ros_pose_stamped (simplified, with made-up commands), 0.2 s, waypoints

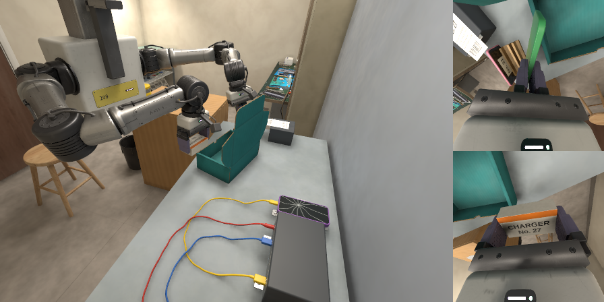R 556 -66 958, 0 0 -100, -4 -100 0, 85. L 578 232 963, 24 11 -96, -59 -77 -24, 8. Base. Camera 938 -526 1336, -40 72 -57, 85 52 5
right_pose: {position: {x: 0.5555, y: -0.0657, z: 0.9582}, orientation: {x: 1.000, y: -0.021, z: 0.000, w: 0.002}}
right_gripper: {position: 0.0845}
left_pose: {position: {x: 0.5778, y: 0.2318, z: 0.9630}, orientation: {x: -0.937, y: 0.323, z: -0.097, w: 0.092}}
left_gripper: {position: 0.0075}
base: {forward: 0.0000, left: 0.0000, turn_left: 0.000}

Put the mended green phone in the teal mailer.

right_pose: {position: {x: 0.5556, y: -0.0656, z: 0.9589}, orientation: {x: 1.000, y: -0.021, z: 0.000, w: 0.002}}
right_gripper: {position: 0.0820}
left_pose: {position: {x: 0.5867, y: 0.1878, z: 0.9691}, orientation: {x: -0.870, y: 0.453, z: -0.139, w: 0.133}}
left_gripper: {position: 0.0049}
base: {forward: 0.0001, left: 0.0000, turn_left: 0.000}
